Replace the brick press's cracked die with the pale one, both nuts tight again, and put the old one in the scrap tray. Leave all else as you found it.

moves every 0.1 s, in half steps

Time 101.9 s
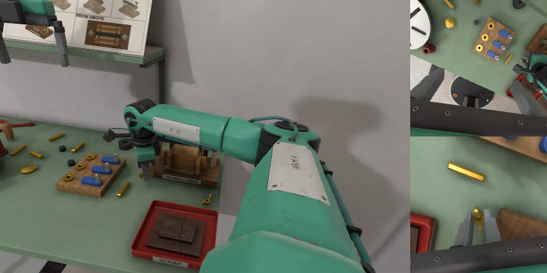C530 R461611379500600500467500594018e541546330 L404531377499600499598501517110e348487303

R511426523500548503500
R515414536500564503500
R521408545499572504500
R525412551499572504500
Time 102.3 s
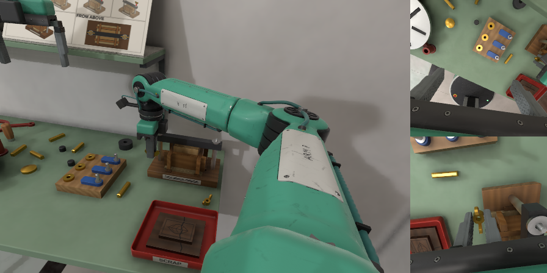C530 R465592388497600500514501599018e542539330 L404531377499600500598501517110e348487303

R523418552500568503500
R523436549499558502500
R521454545499548502500
R511474538500536503500
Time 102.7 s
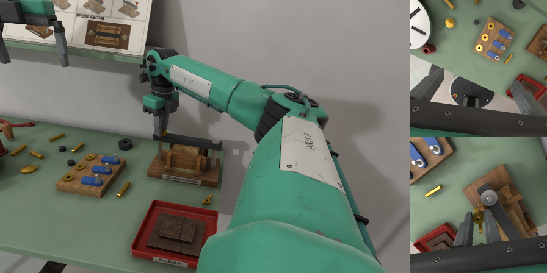C530 R470581399495600500553503585018e539533332 L404531377499600500598501517110e348487303

R501486536502528501500
R489496532500526500500
R481502526500524500500
R485502514500516500500
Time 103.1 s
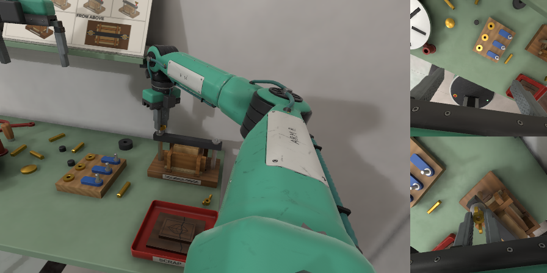C530 R467581406494600500567504574018e533533334 L404531377499600500598501517110e348487303

hold
hold
hold
hold
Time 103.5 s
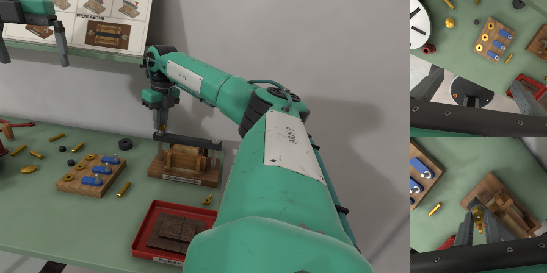C530 R467581406494600500568504573018e532533334 L404531377499600500598501517110e348487303

R499504494
R499508494500498500500
R501512496
R501510496500508500500
